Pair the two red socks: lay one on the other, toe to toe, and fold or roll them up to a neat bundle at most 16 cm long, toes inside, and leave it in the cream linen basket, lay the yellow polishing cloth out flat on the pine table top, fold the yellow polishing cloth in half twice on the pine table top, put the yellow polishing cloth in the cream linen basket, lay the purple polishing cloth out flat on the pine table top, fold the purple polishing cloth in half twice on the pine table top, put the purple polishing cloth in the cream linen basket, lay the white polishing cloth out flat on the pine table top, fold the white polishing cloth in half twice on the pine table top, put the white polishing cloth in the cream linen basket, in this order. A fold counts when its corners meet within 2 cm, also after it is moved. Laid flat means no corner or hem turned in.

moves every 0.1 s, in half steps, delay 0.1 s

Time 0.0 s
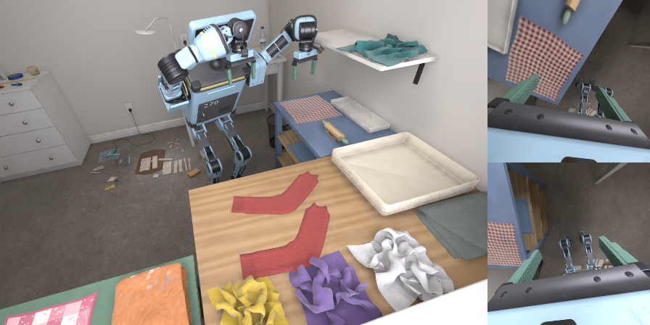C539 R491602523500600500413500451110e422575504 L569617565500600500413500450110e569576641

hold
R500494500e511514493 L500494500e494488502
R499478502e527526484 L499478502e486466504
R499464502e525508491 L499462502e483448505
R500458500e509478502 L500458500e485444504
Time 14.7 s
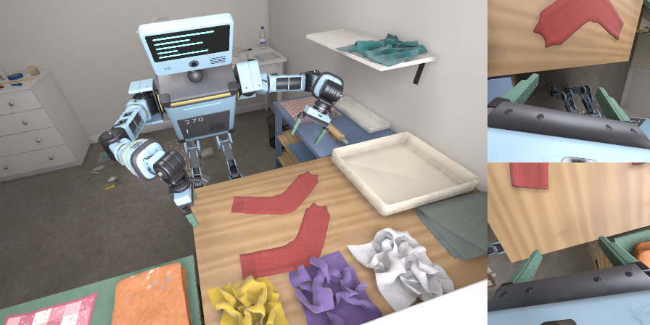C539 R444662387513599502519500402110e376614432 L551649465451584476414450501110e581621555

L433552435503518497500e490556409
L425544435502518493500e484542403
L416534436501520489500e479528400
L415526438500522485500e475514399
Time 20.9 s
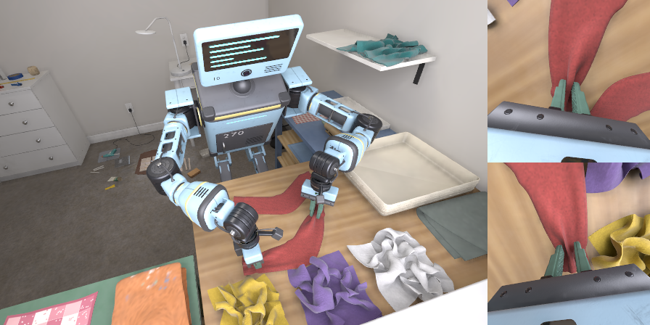C539 R496679347514599503519500402015e427624393 L550678388493599487412500548011e607630451

R500506500500500500494 L500506500500500500494
R500506500500500500494
hold
hold
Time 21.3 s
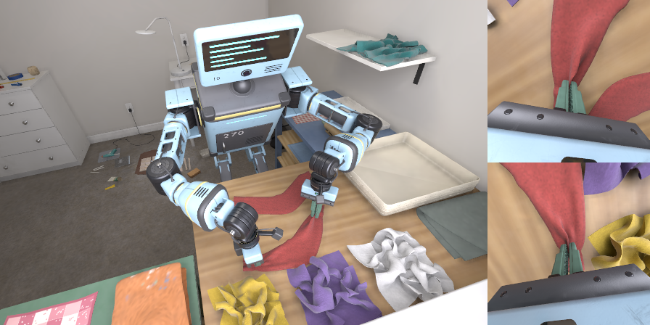C539 R496679347514599502519499402005e427624393 L550678388493599487412500548004e607630450

hold
R497480511502502501490e489484499 L500480508502502499500
R495454526e477472498 L501454520502504499500e512472505
R493436550500506500500e460466498 L500436539500506500500
R489438575500510500500 L501440558500510500500
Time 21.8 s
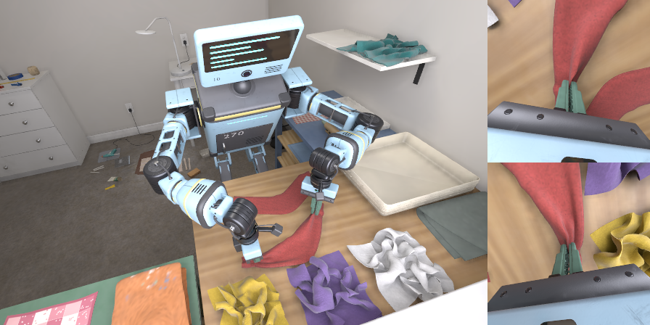C539 R495675349514599503518500402004e425621393 L550673390493599488413500549003e608628451

R486460595500510500500 L501462572500512500500
R484486604500512500500 L501484579500512500500
R484500610502514499500 L500498583502514499500
R485502612502514501500e456500508 L500500583502514499500
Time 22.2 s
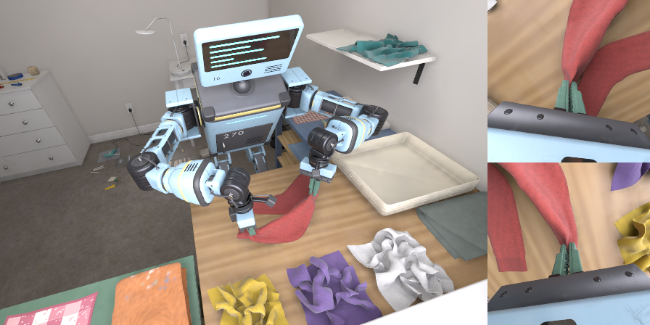C539 R493666368514599500510499401004e413617394 L550665405492599488417501556003e614624458

R484506610502512501500e467498507 L500506583501514502500e529498546
R486514607502512499500e475506507 L500514583501514502500
R486532601502512499500e485518506 L501532579502512499500
R487550590502512501500e493528504 L500548568502510499500
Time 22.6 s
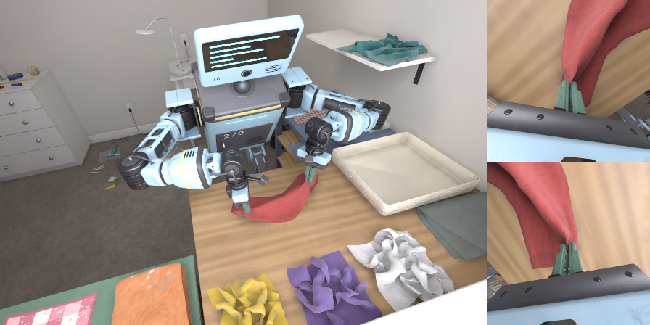C539 R490667392514599499501499400004e405618396 L550666423491599489424500564003e621624467

R490552563e497528503 L500550548500508500500
R495544536500504500500 L500544529500506500500
R498526515 L499526513
R499508504
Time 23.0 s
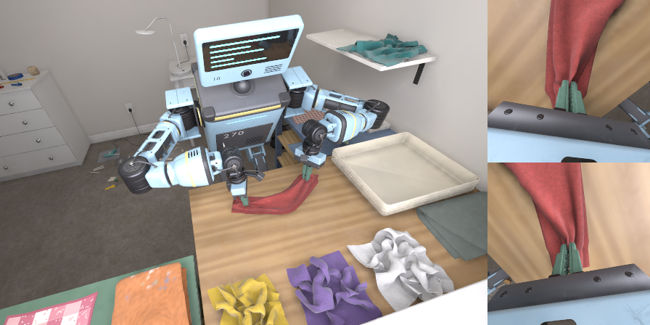C539 R488677406514599499495500400004e404624396 L550676434491599489428501569003e624629475

hold
hold
hold
R500502500500500500513 L499500498500500500513
hold
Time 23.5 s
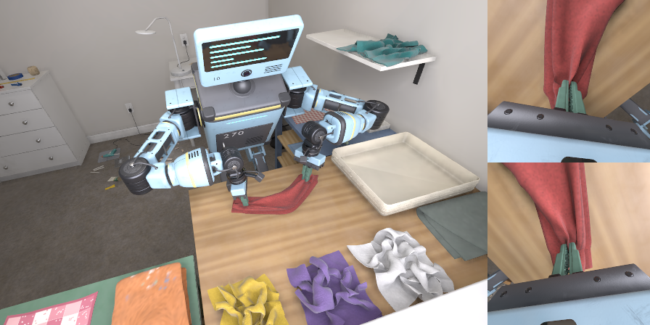C539 R488678407514599499495500400008e404624397 L550677434491599490428501569003e624629475

hold
L500502500
R500502500500500500516 L500502500500500500517
hold
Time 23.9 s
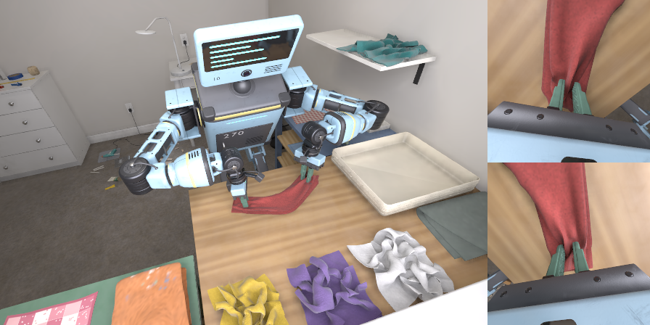C539 R488678407514599499495500400024e404624397 L550677434491599489428501569023e624629475

hold
hold
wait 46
R500500500500500500517 L500500500500500500516
hold
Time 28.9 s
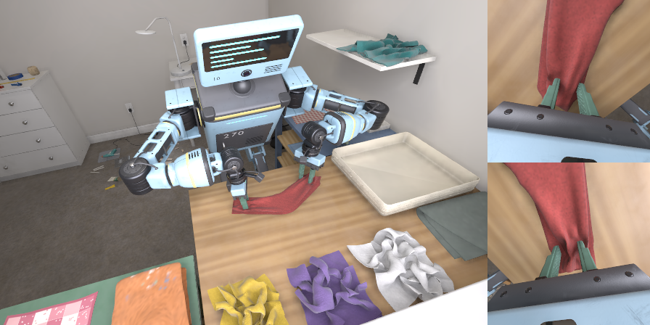C539 R488678407514599499495500400033e404624397 L550677434491599490428501569034e624629475

hold
hold
R500496500 L500496500
R499474498 L500474500
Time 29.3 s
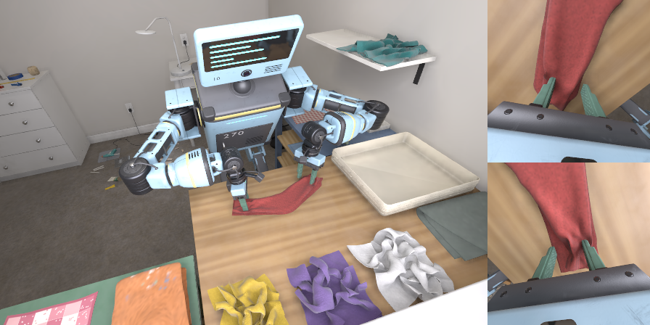C539 R488678407514599499495500400050e404624397 L550677434491599490428501569049e624629475

R498452499 L499452496500496500500
R486448495 L491450490502484499500
R473460491500502500500 L482462480504472501500
R463476487 L476478473506466500500
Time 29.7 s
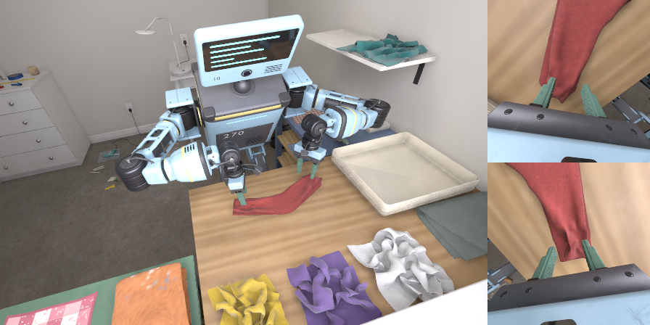C539 R486669406514599499495500400050e402620397 L549668433491599490423500563049e623626472

R463486485501502498497 L474488474506464498500
R463490485 L474492474504464499500
R463492487 L476492473504464499500
R465490487e461488517 L476492473504464499500e473490460
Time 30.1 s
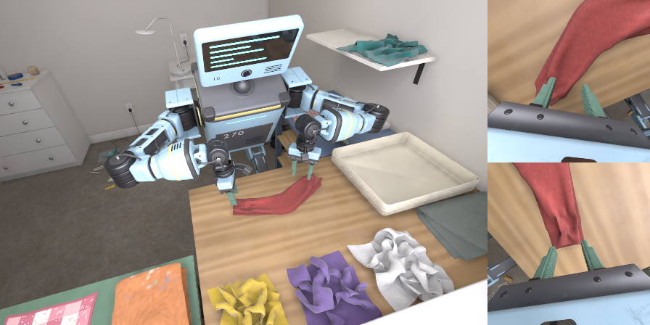C539 R478666403515599499493500400047e394619400 L544665427494599492408498540049e617625462

R463490487499502498500 L476492473504462499500
R463490487 L474492474504462499500
R463492487500502500497 L475494476504464499500
R463490485500502500500 L477494475504464499500
